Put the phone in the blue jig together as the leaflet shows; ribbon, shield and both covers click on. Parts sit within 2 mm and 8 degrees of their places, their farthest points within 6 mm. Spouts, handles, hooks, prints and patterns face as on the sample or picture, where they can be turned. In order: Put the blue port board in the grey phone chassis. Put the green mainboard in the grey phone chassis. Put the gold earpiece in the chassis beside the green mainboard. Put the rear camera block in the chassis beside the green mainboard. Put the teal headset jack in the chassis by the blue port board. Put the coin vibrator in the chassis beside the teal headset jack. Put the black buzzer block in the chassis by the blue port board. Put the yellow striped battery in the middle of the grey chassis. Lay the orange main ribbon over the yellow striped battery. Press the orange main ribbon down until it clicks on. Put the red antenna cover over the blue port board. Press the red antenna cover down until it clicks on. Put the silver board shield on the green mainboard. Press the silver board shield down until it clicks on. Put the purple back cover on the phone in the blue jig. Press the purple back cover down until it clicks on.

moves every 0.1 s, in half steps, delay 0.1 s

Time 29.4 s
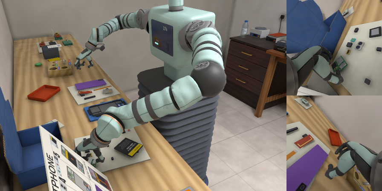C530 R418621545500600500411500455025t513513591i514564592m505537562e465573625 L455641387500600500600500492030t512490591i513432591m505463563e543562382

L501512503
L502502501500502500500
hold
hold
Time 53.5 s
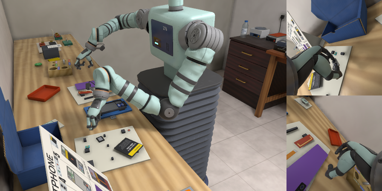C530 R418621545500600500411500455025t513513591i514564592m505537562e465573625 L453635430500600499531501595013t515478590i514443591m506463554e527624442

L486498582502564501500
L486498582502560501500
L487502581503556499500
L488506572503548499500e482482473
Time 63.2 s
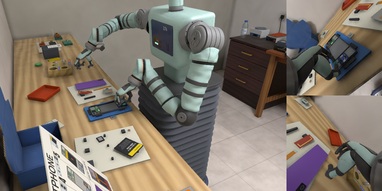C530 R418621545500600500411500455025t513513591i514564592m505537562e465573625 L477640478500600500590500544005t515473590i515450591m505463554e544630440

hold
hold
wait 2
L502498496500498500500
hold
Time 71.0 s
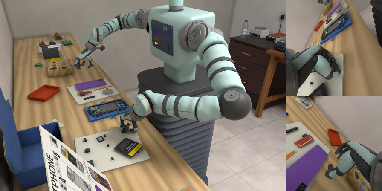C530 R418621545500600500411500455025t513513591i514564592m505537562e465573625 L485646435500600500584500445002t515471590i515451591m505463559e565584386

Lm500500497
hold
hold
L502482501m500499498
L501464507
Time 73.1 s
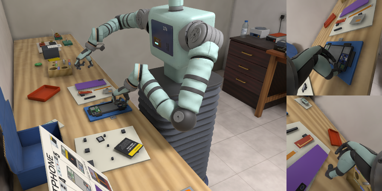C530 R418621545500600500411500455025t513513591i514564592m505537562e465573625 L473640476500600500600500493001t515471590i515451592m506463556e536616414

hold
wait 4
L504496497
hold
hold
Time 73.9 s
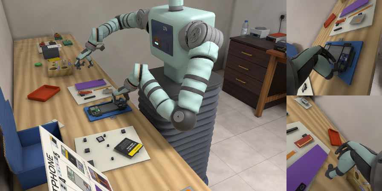C530 R418621545500600500411500455025t513513591i514564592m505537562e465573625 L473640476500600500600500493001t515471590i515451592m506463557e537616414

hold
L502502501502500505500
L504508502503500513500
L504508502504500511500
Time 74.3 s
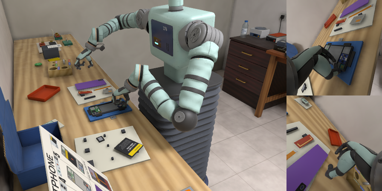C530 R418621545500600500411500455025t513513591i514564592m505537562e465573625 L473641476497600500600503493001t515471590i515451592m506463557e537616414

L504506502502500505500
hold
L503500499t500499500
Li500501500
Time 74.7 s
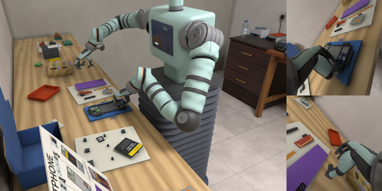C530 R418621545500600500411500455025t513513591i514564592m505537562e465573625 L473642477493600501600507493001t515471590i515451592m506463557e540616413

Lt500501500i500499500
Lt500502500i500498500
Lt500503500i500498500
Lt500503500i500497500
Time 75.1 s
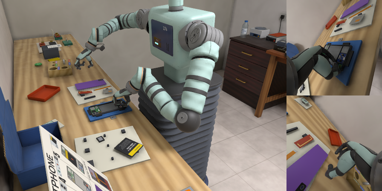C530 R418621545500600500411500455025t513513591i514564592m505537562e465573625 L474642477493600501600507493002t515472590i515450592m506463557e540616413

Lt500503500
hold
Lt500502501
Lt500502501
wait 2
L501482494
L497468483500502500500
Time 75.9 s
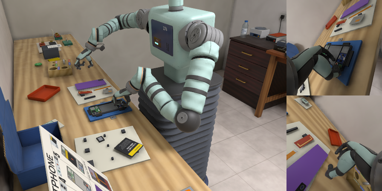C530 R418621545500600500411500455025t513513591i514564592m505537562e465573625 L474642477493600501600507493007t515475590i515448592m506463557e540616413

L490466457500514500500t500499500m500500502
L482474428501528498500t500502500i499496500m500500504
L477484408500542496500t499507501i498491500m500500504
L474494395498552495500t499510501i498490500m500500503
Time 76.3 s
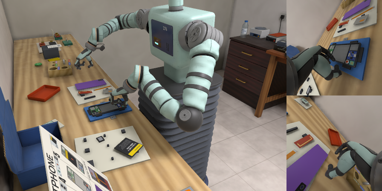C530 R418621545500600500411500455025t513513591i514564592m505537562e465573625 L471636468494600502598506483008t515476590i515447592m506463558e540607403

L471496392497556496500t499508500m500500502
L470494394499556497500
L472494399499554497500
L473496406498548499500
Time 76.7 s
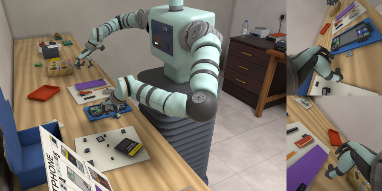C530 R418621545500600500411500455025t513513591i514564592m505537562e465573625 L465636445499600502583502445022t514485591i513437592m506463562e543584387

L477500417498540499500
L481502430498534499500
L489508450497524501500
L494514468497514501500
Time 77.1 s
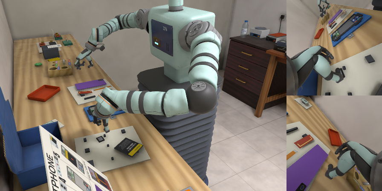C530 R418621545500600500411500455025t513513591i514564592m505537562e465573625 L459636426500600501563501422023t514485591i513437592m506463562e540578386

L498510486
L502502496500502500500
hold
hold
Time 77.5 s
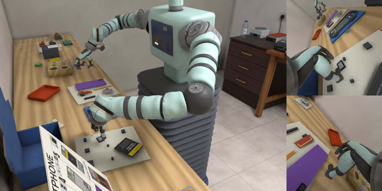C530 R418621545500600500411500455025t513513591i514564592m505537562e465573625 L458639421500600500557500418023t514485591i513437592m506463562e539580387

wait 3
L501496503
hold
L502498501
hold
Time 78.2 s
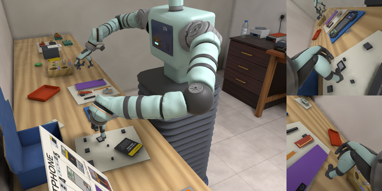C530 R418621545500600500411500455025t513513591i514564592m505537562e465573625 L458639422500600500557500418023t514485591i513437592m506463562e539579387

hold
L502514501
L502530501500502500500
L503532499
L502526501
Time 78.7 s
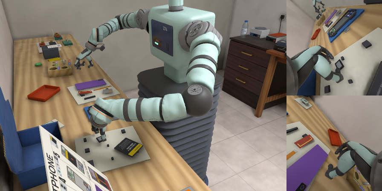C530 R418621545500600500411500455025t513513591i514564592m505537562e465573625 L458642422500600500557500418023t514485591i513437592m506463562e538582387

L503514499
Li500499500
hold
Lt500498500i500502500
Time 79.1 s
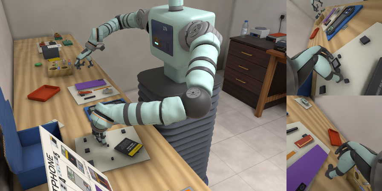C530 R418621545500600500411500455025t513513591i514564592m505537562e465573625 L458646422500600500557501418023t513485591i514437591m506463562e538584388

Lt500495500i500505501
hold
hold
Lt501497500i501505500
Li501505500
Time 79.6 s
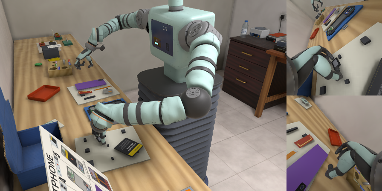C530 R418621545500600500411500455025t513513591i514564592m505537562e465573625 L458645422500600501557501418017t514481591i514439592m506463562e538584388

Li501505500
Lt500502500i500501500
Lt499499499i500503499m500500498
Lt500498499m500500497
Lt500497499i501504499
Lm500500497
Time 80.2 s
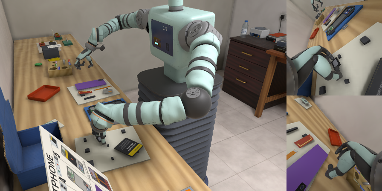C530 R418621545500600500411500455025t513513591i514564592m505537562e465573625 L458646422500600500557501418015t514480590i514441591m506463560e538584388

hold
Lm500500497
hold
Lm500500497
hold
L504498500
L504482502
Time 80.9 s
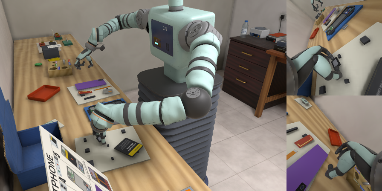C530 R418621545500600500411500455025t513513591i514564592m505537562e465573625 L458646422500600500557501418015t514480590i514441591m506463555e538584388

L504462509500506500500
L508450533500522500500
L511448559500540500500
L515466577500552500500
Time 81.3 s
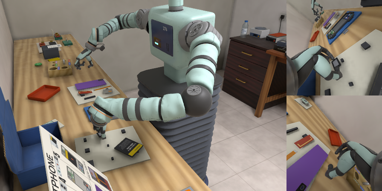C530 R418621545500600500411500455025t513513591i514564592m505537562e465573625 L459639425500600500550500414015t514480590i515442591m506463554e537581387

L516484584500560500500
L515494586500562500500
L515496581501562498500
L515496577501560498500
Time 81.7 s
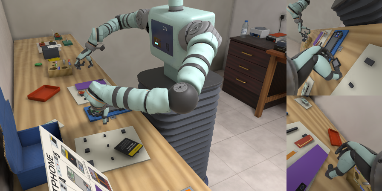C530 R418621545500600500411500455025t513513591i514564592m505537562e465573625 L461635442499600500510500400015t514480590i515442591m506463554e527581391

L516498575500560500500
L517498573500562500500t501497499i500504499
L516496575500562500500
L515496577500560500500
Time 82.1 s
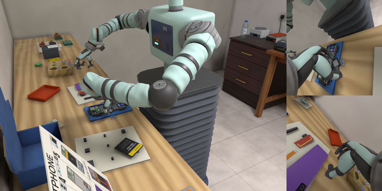C530 R418621545500600500411500455025t513513591i514564592m505537562e465573625 L465635459500600500464500407015t514480590i514442591m506463554e514583400

L516498580500560500500
L516498580500556500500
L516500575500552500500
L515504568500542500500
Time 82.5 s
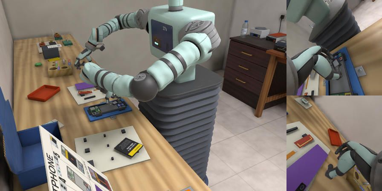C530 R418621545500600500411500455025t513513591i514564592m505537562e465573625 L467635476500600500426500432015t515480590i514442591m506463554e500583414

L514508556500532500500
L511516537500522500500
L506518519502512501500
L504512506502506501500
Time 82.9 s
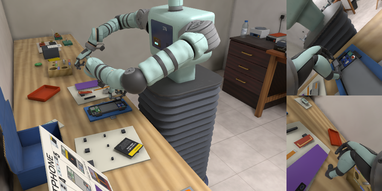C530 R418621545500600500411500455025t513513591i514564592m505537562e465573625 L470638489500600500411500454015t515480590i514442591m506463554e493584426

hold
hold
hold
hold
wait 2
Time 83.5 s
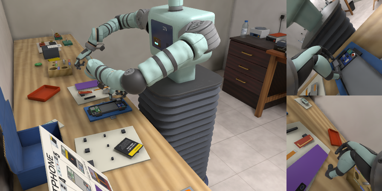C530 R418621545500600500411500455025t513513591i514564592m505537562e465573625 L470640490500600500410500456015t515480590i514442591m506463554e493585428

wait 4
L501502498489502495500
L500506500478504491500
L499506502481504493500
L502506501491504496500
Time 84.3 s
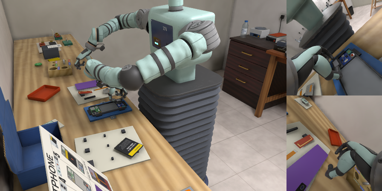C530 R418621545500600500411500455025t513513591i514564592m505537562e465573625 L470641490504599490409500458015t515480590i514442591m506463554e491583431

L503504499496502498500t499496499i501504499
Lt499497499
Lt500499500i500501500
Lt501501500i500499500
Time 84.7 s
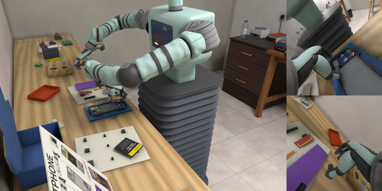C530 R418621545500600500411500455025t513513591i514564592m505537562e465573625 L470642489506599488409500459015t514480590i514442592m506463554e490583434

Lt500502500i499498500
Lt500503500i499497500
Lm500500503
Li500498500m500500505
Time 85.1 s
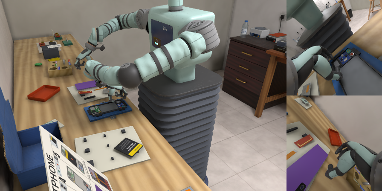C530 R418621545500600500411500455025t513513591i514564592m505537562e465573625 L470642490506599488409500459018t514482591i514440592m506463554e490583434

Lt499501500m500500505
Lm500500505
hold
hold
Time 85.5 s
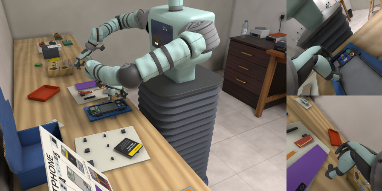C530 R418621545500600500411500455025t513513591i514564592m505537562e465573625 L470642489506599488409500459020t514483591i514438592m506463561e490583434

L504476497500498500500
L505456489500494500500m500500501
L510448462502474501500
L515450434504454502500
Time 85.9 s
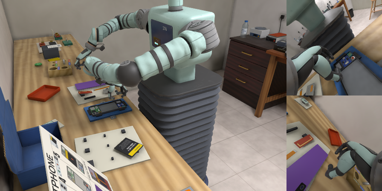C530 R418621545500600500411500455025t513513591i514564592m505537562e465573625 L470636488506599488411500455020t514483591i514438592m506463562e489580432

L520466416504444502500
L522486411504438502500
L521496412504434502500
L520496416501434503500
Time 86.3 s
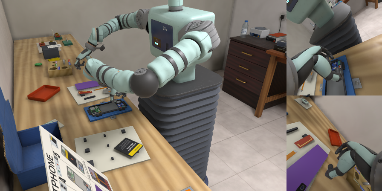C530 R418621545500600500411500455025t513513591i514564592m505537562e465573625 L474630470508600494439500421020t514483591i514438592m506463562e502577408

L520498420501436503500
L518498424503438504500
L518498424501436503500
L520498425500436504500
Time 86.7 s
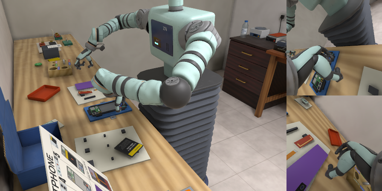C530 R418621545500600500411500455025t513513591i514564592m505537562e465573626 L477630453507600499484500401020t514483591i514438592m506463562e524577391

L520498425500436504500
L518498424500436504500
L519498422498436504500
L520498420498436504500
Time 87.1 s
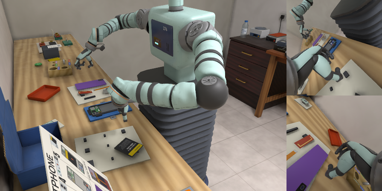C530 R418621545500600500411500455025t513513591i514564592m505537562e465573625 L481630436504600501533500405020t514483591i514438592m506463562e546573383

L521498419498438504500
L521498419498442504500
L518500424496452503500
L515504434496462503500
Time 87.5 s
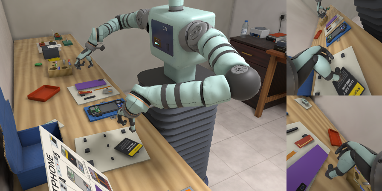C530 R418621545500600500411500455025t513513591i514564592m505537562e465573625 L485630418501600501571500430020t514483591i514438592m506463562e564564381

L512508450499472502500
L510512467500482500500
L505508485
hold
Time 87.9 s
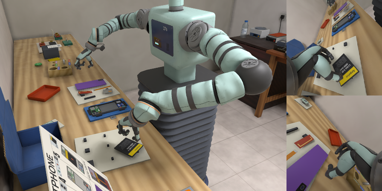C530 R418621545500600500411500455025t513513591i514564592m505537562e465573625 L487633408500600501583500444020t514483591i514438592m506463562e571561382

hold
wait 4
L501496503
hold
hold
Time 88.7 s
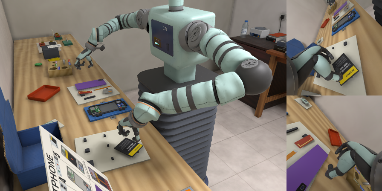C530 R418621545500600500411500455025t513513591i514564592m505537562e465573625 L487633408500600500583500444020t514483591i514438592m506463562e571561382

hold
Lt500500501i500499502
Lt501504507i500493508m499499510
Lt501514513i501483513m498491527
Lt500523512i502479511m498467540
Lt500522506i504484505m499450532
Lt499514500m500461516
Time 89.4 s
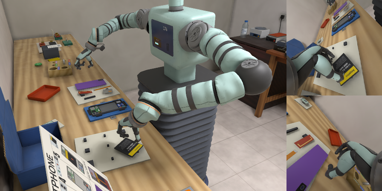C530 R418621545500600500411500455025t513513591i514564592m505537562e465573625 L487633408500600500583500444045t514496603i514421605m504456589e571561382

Lt499507499i502496499m500476502
Li501497499m500489500
Lm500493500
hold
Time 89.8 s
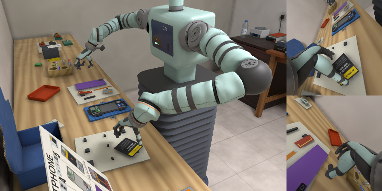C530 R418621545500600500411500455025t513513591i514564592m505537562e465573625 L487633408500600500583500444081t513510603i517412605m503414605e571561382

hold
hold
hold
L500518500499498502500
L500536500
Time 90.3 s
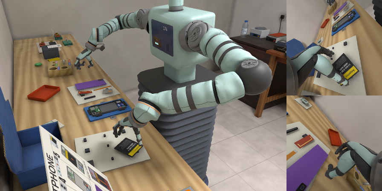C530 R418621545500600500411500455025t513513591i514564592m505537562e465573625 L487633408500600500583500444081t513511603i518412604m503410605e571561382

L500536500
L502530501
L503516499
hold
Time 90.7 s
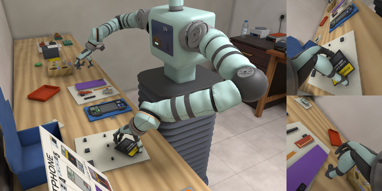C530 R418621545500600500411500455025t513513591i514564592m505537562e465573625 L487641408500600500583500444081t513511603i518412604m503410605e570566382

hold
Lt500493501i500503501m500503500
Lt500491501i500505501m500505500
L502498501t500491501i500505501m500505500
Lt500498501i500499500m500505500
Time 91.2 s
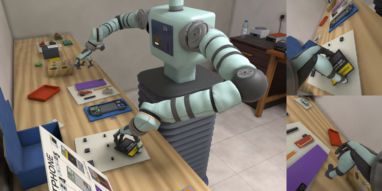C530 R418621545500600500411500455025t513513591i514564592m505537562e465573625 L487641408499600500583500444080t513506604i518414605m504414605e570566382

Lt500496501i500499500m500501500
Lt500489502i500503501m500501500
Lt500483502i500507502m500503501
Lt500482502i500510503m500505501
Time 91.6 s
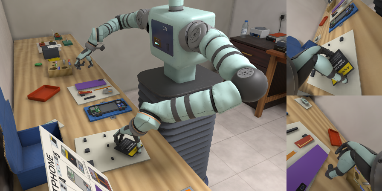C530 R418621545500600500411500455025t513513591i514564592m505537562e465573625 L487641408500600500583500444080t513505604i518413605m504414605e570566382

Lm500506501
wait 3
L499478506
L497460514498506499500
L488456538500526500500e478490496
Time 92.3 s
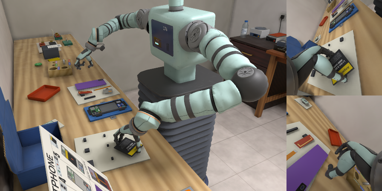C530 R418621545500600500411500455025t513513591i514564592m505537562e465573625 L487640408500600500583500445078t513504604i518414605m503414605e570565382

L477462564500546500500e451508496
L469476576500558500500
L470490579500562500500
L471496575500564500500
